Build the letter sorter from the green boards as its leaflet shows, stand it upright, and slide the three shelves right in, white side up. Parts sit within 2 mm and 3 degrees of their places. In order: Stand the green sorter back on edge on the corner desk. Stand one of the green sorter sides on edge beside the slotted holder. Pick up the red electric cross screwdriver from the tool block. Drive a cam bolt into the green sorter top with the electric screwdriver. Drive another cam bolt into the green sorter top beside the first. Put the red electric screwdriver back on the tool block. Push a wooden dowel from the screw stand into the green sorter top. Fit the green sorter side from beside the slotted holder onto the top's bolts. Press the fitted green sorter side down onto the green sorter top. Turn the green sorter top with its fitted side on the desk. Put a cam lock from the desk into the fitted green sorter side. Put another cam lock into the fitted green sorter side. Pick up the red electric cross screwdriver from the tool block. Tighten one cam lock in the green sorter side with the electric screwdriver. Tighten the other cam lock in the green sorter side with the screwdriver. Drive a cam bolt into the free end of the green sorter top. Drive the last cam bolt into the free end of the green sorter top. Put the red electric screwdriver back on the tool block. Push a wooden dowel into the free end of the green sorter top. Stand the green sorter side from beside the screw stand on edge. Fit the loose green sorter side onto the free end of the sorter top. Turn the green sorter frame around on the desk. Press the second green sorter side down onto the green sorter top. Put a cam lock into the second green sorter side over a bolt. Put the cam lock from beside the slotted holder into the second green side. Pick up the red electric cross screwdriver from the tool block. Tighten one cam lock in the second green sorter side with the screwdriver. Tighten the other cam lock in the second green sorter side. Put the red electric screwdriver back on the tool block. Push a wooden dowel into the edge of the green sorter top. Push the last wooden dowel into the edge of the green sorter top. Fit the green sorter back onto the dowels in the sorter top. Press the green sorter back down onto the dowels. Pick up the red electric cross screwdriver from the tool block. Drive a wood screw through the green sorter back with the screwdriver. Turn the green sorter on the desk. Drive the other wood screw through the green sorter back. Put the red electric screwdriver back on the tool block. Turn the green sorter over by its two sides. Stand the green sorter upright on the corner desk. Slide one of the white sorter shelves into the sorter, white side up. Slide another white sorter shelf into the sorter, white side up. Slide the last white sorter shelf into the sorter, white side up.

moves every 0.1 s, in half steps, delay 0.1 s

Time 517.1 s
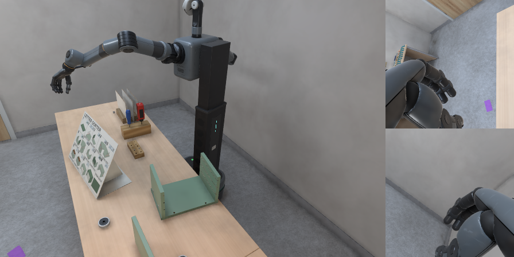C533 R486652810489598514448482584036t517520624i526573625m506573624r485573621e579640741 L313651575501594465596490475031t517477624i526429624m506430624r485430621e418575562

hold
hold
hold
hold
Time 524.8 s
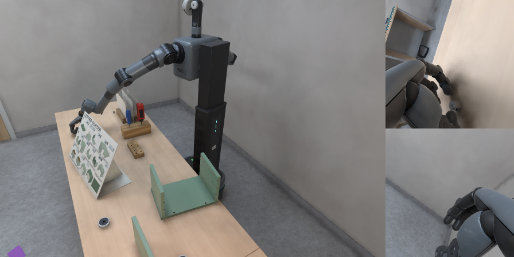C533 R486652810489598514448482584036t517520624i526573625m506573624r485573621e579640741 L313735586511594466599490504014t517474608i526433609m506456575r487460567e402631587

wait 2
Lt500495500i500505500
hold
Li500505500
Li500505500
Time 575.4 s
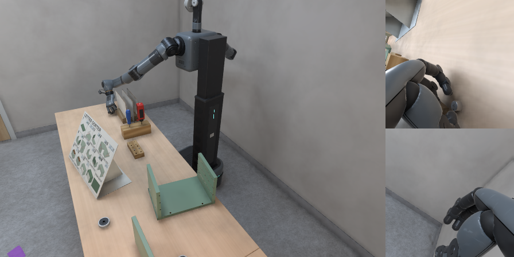C533 R495652855489598514452482586036t517520624i526573625m506573624r485573621e584641780 L350734668534593511497490599014t517475608i526433609m506456575r487460566e405646650

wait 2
L502506500r500500501
L502510500
L500500500
hold
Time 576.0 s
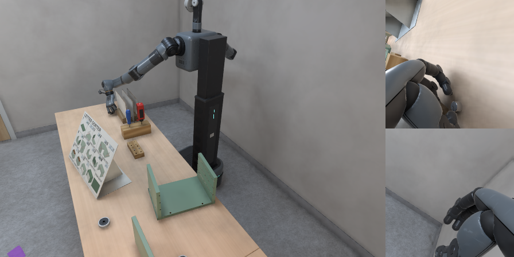C533 R496652855489598514452482586036t517520624i526573625m506573624r485573621e584641780 L350734668534594510497490599014t517475608i526433609m506456575r487460566e405646650

L500500500
hold
hold
hold
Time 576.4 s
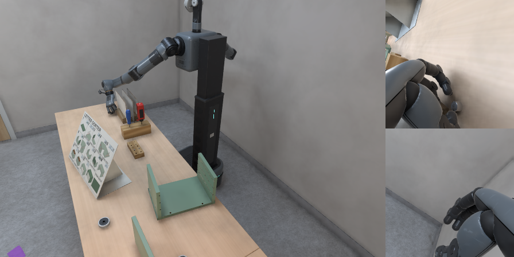C533 R495652855489598514452482586036t517520624i526573625m506573624r485573621e584641780 L350734668534594511497490599014t517475608i526433609m506456575r487460567e405646650

L502502502
L502504500
L502508500
L500500500
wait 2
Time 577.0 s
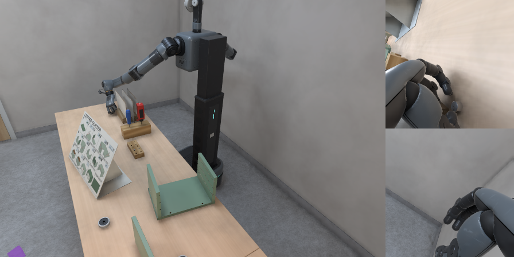C533 R495652855489598514452482586036t517520624i526573625m506573624r485573621e584641780 L350734668534593511497490599014t517475608i526433609m506456575r487460567e405646649

hold
hold
hold
L496498504
L493496509
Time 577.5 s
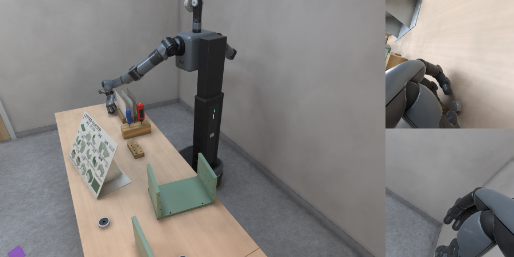C533 R495652855489598514452482586036t517520624i526573625m506573624r485573621e584641780 L349734669534594511497490599014t517475608i526433609m506456575r487460567e405646650

L491496509
L493496507
hold
L498498500
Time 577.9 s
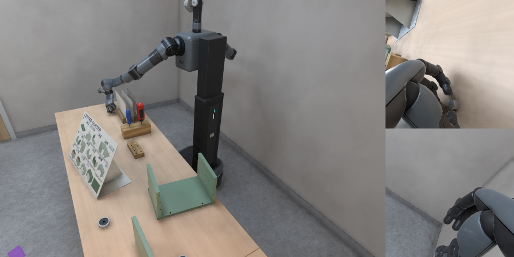C533 R495652855489598514452482586036t517520624i526573625m506573624r485573621e584641780 L348733670534594511497490599014t517475608i526433609m506456575r487460567e404645653

hold
hold
L500490500500502498500
L500482498500506496500
L500486496497516494500
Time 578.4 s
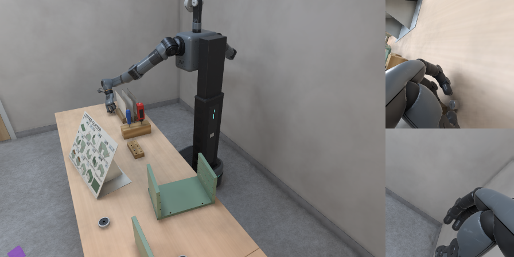C533 R495652855489598514452482586036t517520624i526573625m506573624r485573621e584641780 L348732670534593510498490599014t517475608i526433609m506456575r487460567e404645652

L502496496497526488500
L502502498498532486500
L502504498498532486500
L502504498499526488500
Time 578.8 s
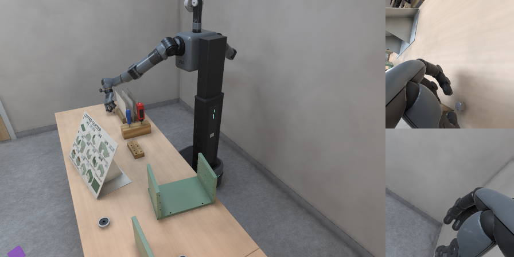C533 R495652855489598514452482586036t517520624i526573625m506573624r485573621e584641780 L348730669542591502514491599014t517475608i526433609m506456575r487460567e403644653

L502506498499518492500
L500512498
L500516498
L500512500
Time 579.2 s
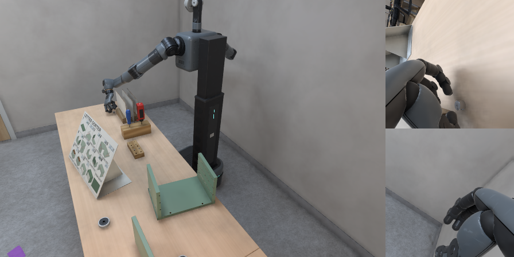C533 R495652855489598514452482586036t517520624i526573625m506573624r485573621e584641780 L349732668548588495527490596014t517475608i526433609m506456575r487460567e404645656

hold
hold
hold
L500502498
L500506500
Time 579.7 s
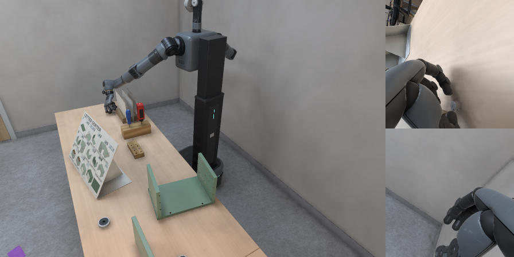C533 R495652855489598514452482586036t517520624i526573625m506573624r485573621e584641780 L349733668548588495527490596014t517475608i526433609m506456575r487460567e404645657

L500508502
L500508500
L500508500
L500508500
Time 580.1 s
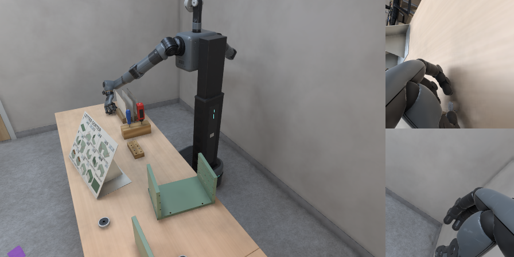C533 R495652855489598514452482586036t517520624i526573625m506573624r485573621e584641780 L349735668548588495527490596014t517475608i526433609m506456575r487460567e404646659

L500500500i500500501
hold
hold
hold
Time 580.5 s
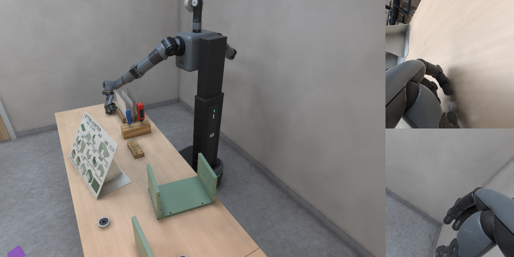C533 R495652855489598514452482586036t517520624i526573625m506573624r485573621e584641780 L349735668548588495527491596014t517475608i526433609m506456575r487460567e404646659

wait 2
L502498500
L504498500
L504496500
L502496500
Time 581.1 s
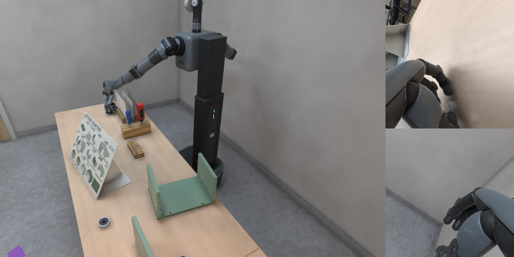C533 R495652855489598514452482586036t517520624i526573625m506573624r485573621e584641780 L349735668548588495527491596014t517475608i526433609m506456575r487460567e404646658

hold
hold
hold
R498500500
R490496497502498500500e501492506
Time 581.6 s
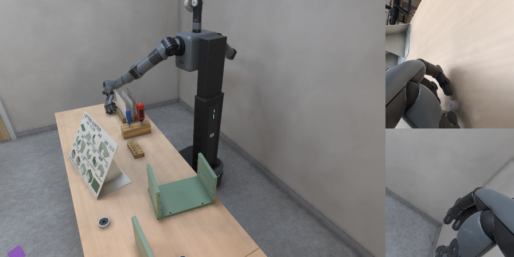C533 R495652855489598514452482586036t517520624i526573625m506573624r485573621e584641780 L349735668548588495527490596014t517475608i526433609m506456575r487460567e404646657

R475492495502494500500e502478516
R459490491504490502500e503462526
R448490486504488502500e504446532
R446492482502488500500e502432536
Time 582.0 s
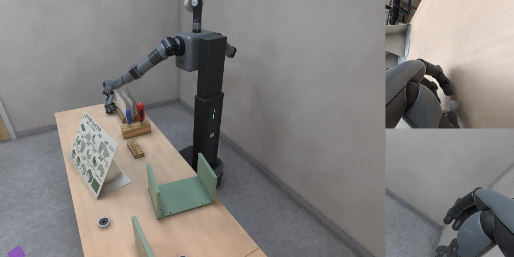C533 R488651853488598516448480583036t517520624i526573625m506573624r485573621e585633786 L349735668548588495527490596014t517475608i526433609m506456575r487460567e404646657

R450496484502488500500e502418536
R464504486500490498500e504408532
R483508490498494498500e505402524
R502510498498498498500e506400513
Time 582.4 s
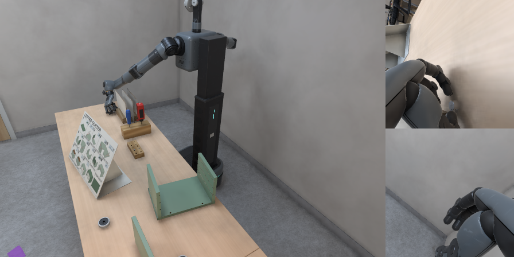C533 R480650850489598516442480579036t517520624i526573625m506573624r485573621e585619792 L349735668548588495527490596014t517475608i526433609m506456575r487460567e404646657

R521510506496504496500e508398501
R536508514496508496500e505404495
R547504519496512498500e507414487
R549498520496512500500e510426481
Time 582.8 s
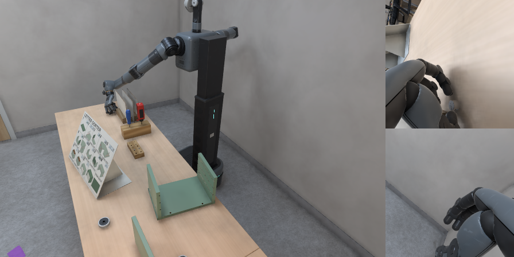C533 R484653851492599514444484581036t517520624i526573625m506573624r485573621e586597793 L349735668548588495527490596014t517475608i526433609m506456575r487460567e404646657

R545496519496512500500e504444483
R534496514498510500500
R519496508
hold
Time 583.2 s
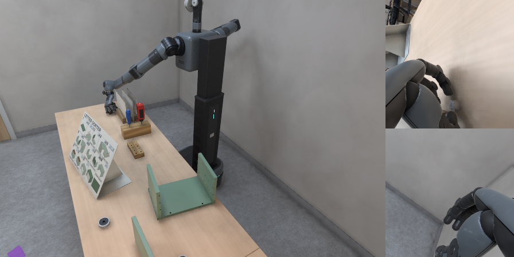C533 R494652856493599512451486586036t517520624i526573625m506573624r485573621e588584789 L349735668548588495527490596014t517475608i526433609m506456575r487460567e404646657

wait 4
R500500498
hold
hold
Lt500499500i500501500
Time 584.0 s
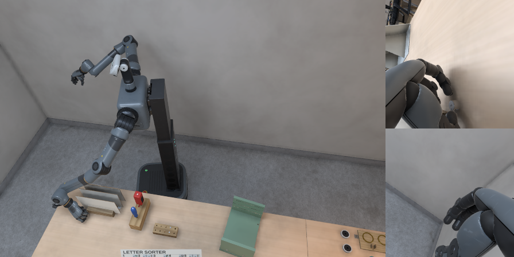C550 R264858675486599503403486521036t517520624i526573625m506573624r485573621e377790700 L308940442535588532447490584014t517475608i526433609m506456575r487460567e354852476

Lt500495500i499505500
hold
Li499505500
Li499505500
Lt500498500i500505500
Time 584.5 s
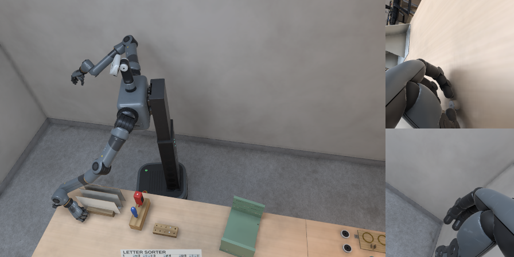C550 R264858675486599503403486521036t517520624i526573625m506573624r485573621e377790700 L308940442535588532447490584006t517470608i525440609m506456575r487460567e354852476

Li500505500
Lt500497500i500506500
Lt500496500i500506500
Lt500499499i500502499r500500499
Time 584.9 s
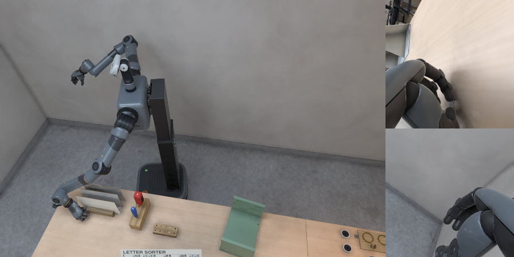C550 R264858675486599503403486521036t517520624i526573625m506573624r485573621e377790700 L308940442535588532447490584002t517469609i525445610m506456575r487460567e354852476

Lt501496497i500503496m500500498r500500497
Lt502495497i500504496m500500497
Lt502492497i500507497m500500497r500500497
Lt502491497m500500497r500500497
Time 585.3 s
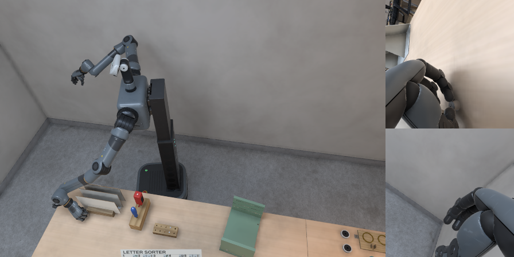C550 R264858675486599503403486521036t517520624i526573625m506573624r485573621e377790700 L308940442535588532447490584002t517469608i525445609m506456572r487460564e354852476

Li500508496m500500497r500500497
Lm500500497r500500497
Lt502494497i500506497m500500497r500500497
Li500505497m500500497
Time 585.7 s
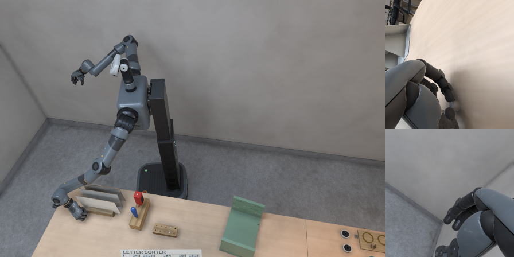C550 R264858675486599503403486521036t517520624i526573625m506573624r485573621e377790700 L308940442535588532447490584001t516468608i525445610m506456568r487460560e354852476

Lm500500497r500499498
Lt502495498
Lr500498499
L500494500
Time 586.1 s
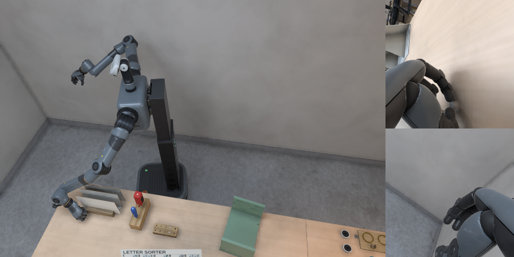C550 R264858675486599503403486521036t517520624i526573625m506573624r485573621e377790700 L308940442535588532447490584002t517469608i525445610m506456565r487459558e354852476

L500484500
L500474497
L500464494
L497448489
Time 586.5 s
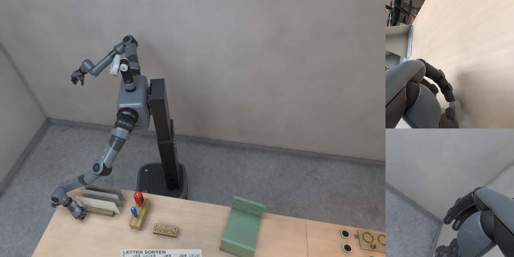C550 R264858675486599503403486521036t517520624i526573625m506573624r485573621e377790700 L308936442535588532447490584002t517469608i525445610m506456565r487458558e356851473

L492430485
L482418487504504514500t502493497
L471412493509508535500i500506497m500499499
L463408499513510549500t502492496i500507496r500500499e577452437
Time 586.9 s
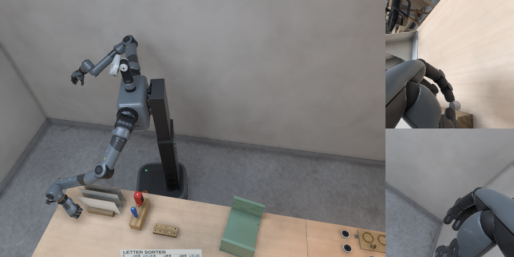C550 R264858675486599503403486521036t517520624i526573625m506573624r485573621e377790700 L304918439525591534451482585002t517469608i525445610m506456565r487458558e366843462

L455408503515512559500t502491496
L449410506516512560500t502490496i499508495m500500499
L447410506517512563500i499509495
L445412508517514563500
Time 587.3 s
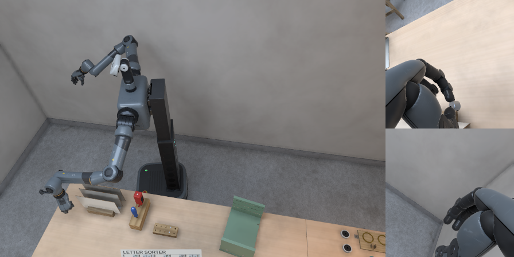C550 R265858675486599503403486521036t517520624i526573625m506573624r485573621e377790700 L292898441487590543474456586002t517468608i525445610m506455564r487458557e382834452

L448414507516514560500
L447414506517512563500r500499499
L446416503517512563500
L448418505515512561500
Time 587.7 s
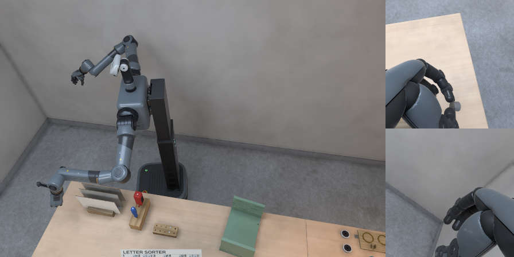C550 R265858675486599503403486521036t517520624i526573625m506573624r485573621e377790700 L279879443455570555507441581002t516468609i525446610m506455564r486457556e393833451

L445418505515512561500e523530513
L446420503516512560500
L451426502515512559500
L458440503513508549500
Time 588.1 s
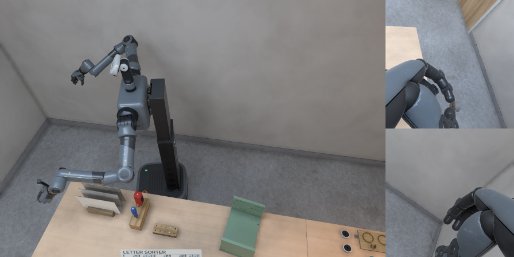C550 R264858675486599503403486521036t517520624i526573625m506573624r485573621e377789700 L267860444436539566541444572002t516468609i525446610m506455564r486457556e396841455

L470458503508506534500
L483476501504504520500t503491496i500507496
L494492500t503492496i500506497
Lt502494497i500504498
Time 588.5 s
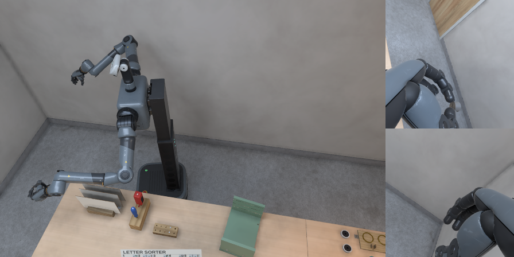C550 R264858675486599503403486521036t517520624i526573625m506573624r485573621e377789700 L262853445433525570552449569002t517469609i525446610m506455564r486457556e394845457

Lm500500501r500501501
Lr500501502
L500500500m500500502
hold
B500500504
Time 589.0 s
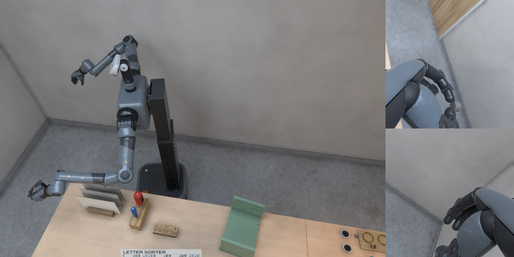C550 R264858675486599503403486521036t517520624i526573625m506573624r485573621e377789700 L262853445433525570552449569002t517469609i525445610m506455565r487458558e394845457

B500500509
B500500517
B500500524
R500498497 L503500497 B500500530
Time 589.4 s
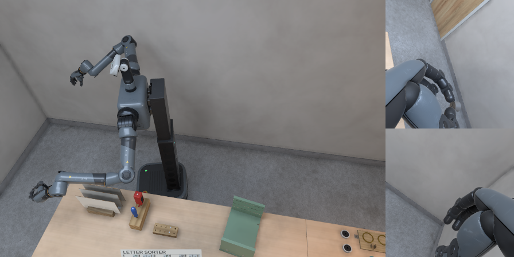C550 R262858671486599503403486519036t517520624i526573625m506573624r485573621e374789700 L265853442431525568550449570002t517469609i525445610m506455566r487458558e397845456

B500500535
R500500497 L501500499 B500500540
B500500545
B500500550
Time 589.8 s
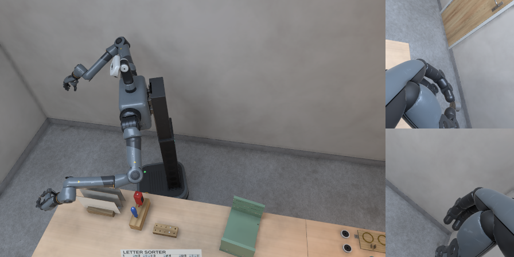C550 R252858653486599501401486507036t517520624i526573625m506573624r485573621e357790694 L283853425423525559541449576002t517469609i525445610m506455566r487458558e414845456

L501500499 B500500556
R500498497 B500500560
B500500565
B500500568
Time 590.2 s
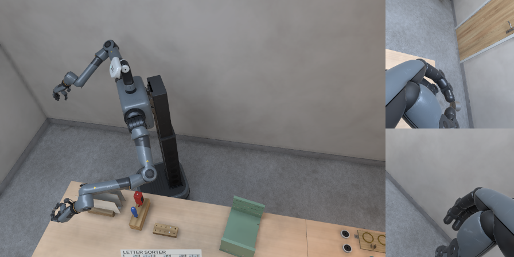C550 R241858624486599499402486490036t517520624i526573625m506573624r485573621e336790682 L311853405414525545528449582002t517469609i525445610m506455566r487458558e435845459

R500500500 L503500500 B500500572
B500500575
B500500578
B500500580
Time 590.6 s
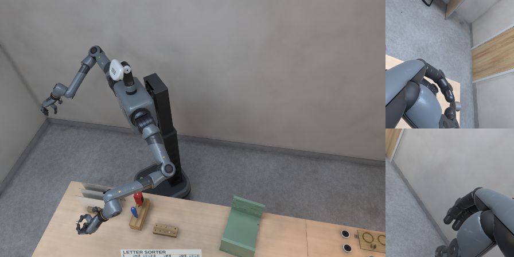C550 R234858585487599496406486468036t517520624i526573625m506573624r485573621e314790663 L352853388406525525509449586002t517469609i525445610m506455566r487458558e461845468

R501500499 B500500582
B500500584
L500500500500498500500 B500500585
B501500586
